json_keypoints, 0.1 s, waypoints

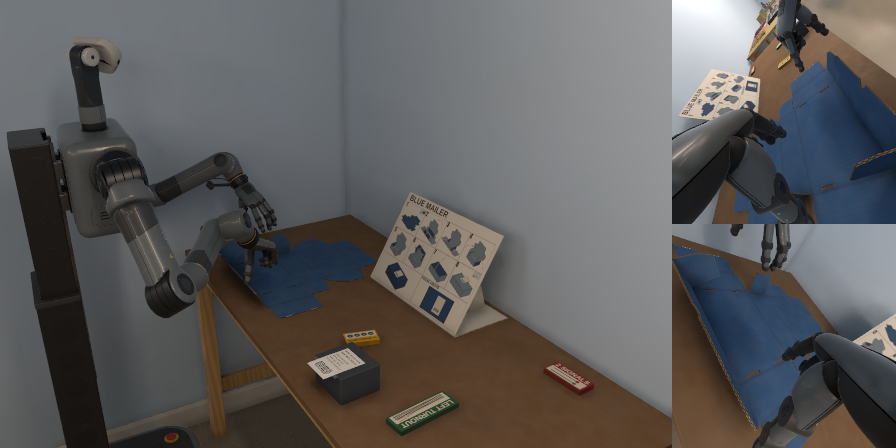R 437 -92 904, 1 -2 -100, 86 52 0, 71, tips 17 -13 122, 29 105 123, 6 44 75, -13 40 67. L 525 200 936, 17 0 -99, -30 95 -5, 96, tips 17 13 122, 29 -103 124, 6 -107 124, -18 -107 121. Base. Camera -110 -1750 1759, 40 83 -38, 90 -44 -2
{"right": {"points": [436.0, -90.1, 1023.9, 397.8, -115.6, 904.1, 475.6, -68.9, 903.8], "thumb": [17.3, -12.8, 121.9], "index": [29.0, 105.0, 123.5], "middle": [5.6, 43.9, 74.9], "ring": [-13.1, 40.5, 67.0]}, "left": {"points": [505.3, 199.4, 1054.7, 508.0, 255.3, 933.7, 542.7, 144.7, 939.1], "thumb": [16.6, 13.1, 121.8], "index": [28.8, -103.3, 124.4], "middle": [5.6, -106.7, 124.4], "ring": [-18.0, -106.7, 120.7]}, "base": [0.0, 0.0, 0.000]}

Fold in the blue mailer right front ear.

{"right": {"points": [432.8, -90.1, 1019.9, 397.1, -111.0, 900.4, 467.4, -73.5, 899.4], "thumb": [16.8, -4.8, 123.4], "index": [27.5, 91.6, 124.5], "middle": [5.6, 43.8, 75.5], "ring": [-13.0, 40.5, 66.9]}, "left": {"points": [508.2, 176.5, 1045.1, 512.6, 234.2, 925.1, 538.6, 121.1, 927.8], "thumb": [16.8, 12.7, 122.0], "index": [29.2, -105.0, 124.0], "middle": [5.6, -106.6, 124.7], "ring": [-18.1, -106.5, 120.7]}}
